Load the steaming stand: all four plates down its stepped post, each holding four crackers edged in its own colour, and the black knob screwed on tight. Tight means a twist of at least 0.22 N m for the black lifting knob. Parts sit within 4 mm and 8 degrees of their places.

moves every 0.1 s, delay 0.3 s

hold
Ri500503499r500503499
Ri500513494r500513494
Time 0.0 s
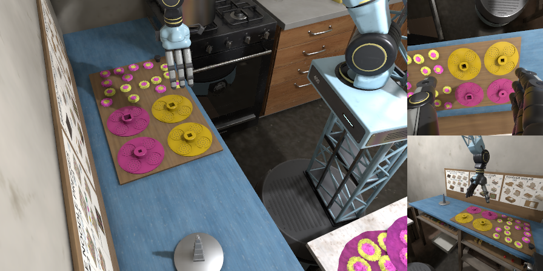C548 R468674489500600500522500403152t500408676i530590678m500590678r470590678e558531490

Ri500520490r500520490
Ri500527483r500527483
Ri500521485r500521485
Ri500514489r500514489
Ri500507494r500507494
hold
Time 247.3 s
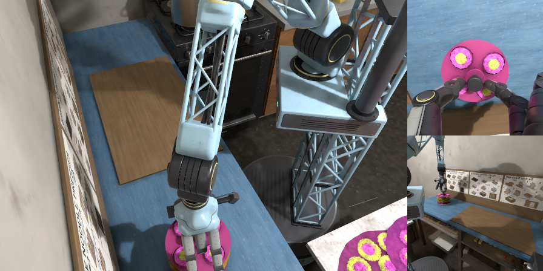C548 R487696339500600500538500407039t500468676i530622659m500529678r470625657e512547419

R500500500500451500500
R500500501500451500500
R500500501500451500500
R500500500500451500500
R500500500500452500500
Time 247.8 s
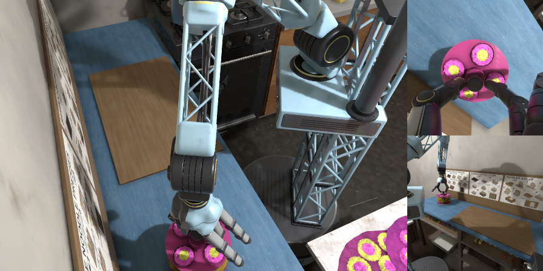C548 R488695339500600500599500483039t500468676i530622659m500529678r470625657e501552427

R500500501500452500500
R500500501500453500500
R500500500500459499500
R500500500500476500500
R500501500500492500500
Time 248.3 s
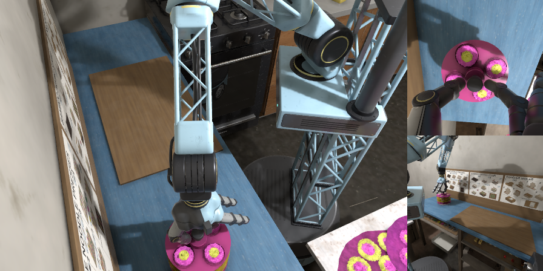C548 R488695339500600500581500559039t500468676i530622659m500529678r470625657e492560433

R501500500
hold
Rt500503500i500502498m500498500
R501499500500501500500t500506500m500495500
R501499500500503500500
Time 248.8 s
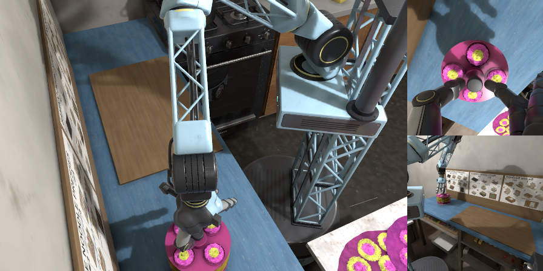C548 R488696339500600501559500580039t500468676i530622659m500529678r470625657e490562435

R500500500500507500500t500506500i500503497m500495500e500500500
R500500500500515500500t500502499m500499499
R500500501500530500500t500505498i500502498m500494498r500498501
R501500501500542500500t500507497i500498502m500490496r500494505
R501500500500547500500t500508497i500494505m500488496r500493506
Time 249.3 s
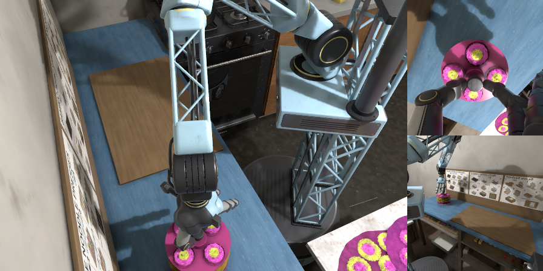C548 R488695339500600501565500576030t500472677i530621660m500525678r470625657e490562434

R500500500500548500500i500492506m500490497r500492506
R500499500500548500500i500492506r500492506
R500499500500549500500i500494504r500492506
R500499500500550500500i500494504r500492505
R501499500500550500500i500495503r500492505
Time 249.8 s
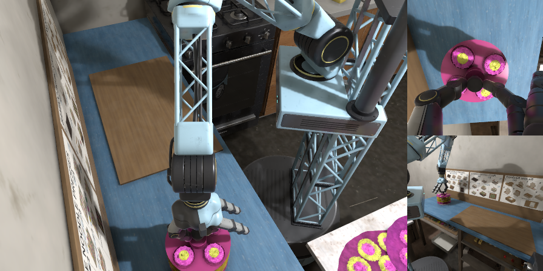C548 R488696339500600500600500508028t500473676i530614666m500524677r470615664e499554428

R500499500500549500500i500495503r500492505
R500500501501549500500i500496503r500492505
R500499501501550500500i500495502
R500500500500551500500i500498501r500497501
R500500501500552500500
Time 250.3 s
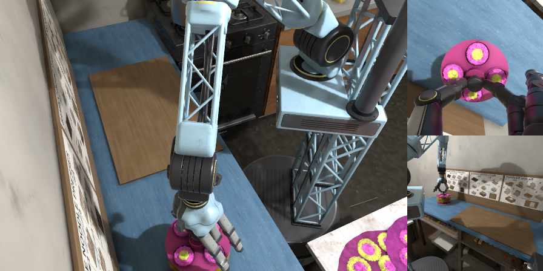C548 R488696339501600500568499427028t500473676i530606671m500524677r470604672e510548421

R500499501500552500500i500497501r500499500
R500500500501552501500i500497501r500497501
R500499501501552501500i500497501r500496502
R500500501500552500500i500496502m500489497
R500500501500552500500
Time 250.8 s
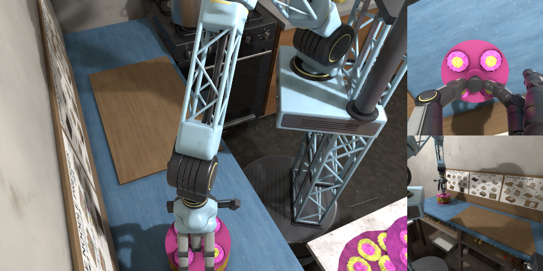C548 R488696339500600500472500404028t500473675i530600674m500524677r470598675e520544413

R500499501500552500500i500496502r500499500
R500500500500552500500
R500500501500552500500
R500500501501552500500
R500500501501552500500
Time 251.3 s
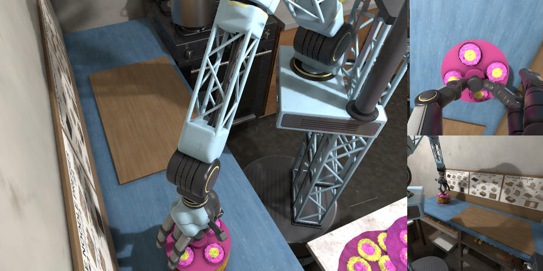C548 R488696339500600499405500468028t500473675i530596676m500524677r470595676e531542405

R501500501500552501500
R501500501500552501500
R500500501500553500500
R500500501501553500500
R500500501501552500500
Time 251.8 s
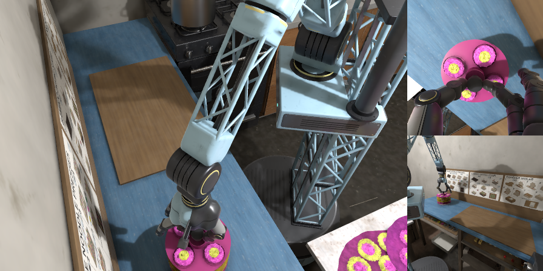C548 R488696339499600499414500550028t500473676i530595676m500524677r470595676e542542397

R501500500500552500500
R500500500500552500500
R500500500500552501500
R500500500501548501500
R500500501500531500500
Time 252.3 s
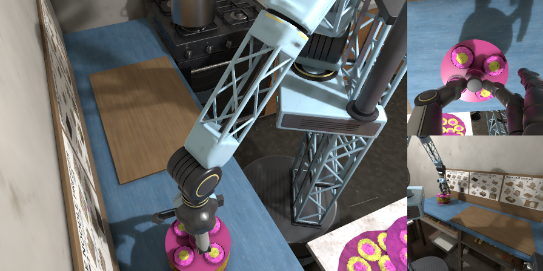C548 R488696339500600500492500600028t500472676i530595676m500524677r470595676e552544389

R500500501500512500500
hold
hold
R500500500500497500500t500506499m500493498
R500500501500494500500t500502499m500497499
